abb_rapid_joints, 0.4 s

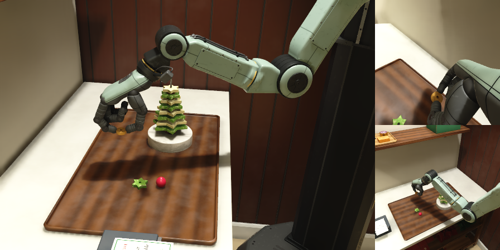R joints 32 21 93 -2 -76 11, 630 -320 140, 7 6 -100, 75 -66 1, 9, tips 22 35 129, 24 75 130, 8 52 85, -13 49 75. Torso joints 735. Base. Camera 1125 385 624, -64 -61 -47, -70 71 4
MoveAbsJ [31.9,20.5,93.3,-1.6,-75.9,10.9], vmax, fine, tool0;
g_MoveTo 9.4;
Set_thumb [22.1,35.0,128.6];
Set_index [23.7,74.5,130.1];
Set_middle [8.3,52.4,85.0];
Set_ring [-13.1,48.6,75.4];
Set_torso [735.1];
Set_base [0.0,0.0,0.0];

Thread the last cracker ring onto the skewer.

MoveAbsJ [40.5,16.8,108.7,3.8,-88.2,3.7], vmax, fine, tool0;
g_MoveTo 8.3;
Set_thumb [22.1,34.9,127.9];
Set_index [23.6,73.2,130.0];
Set_middle [8.2,52.4,85.6];
Set_ring [-13.1,48.6,75.3];
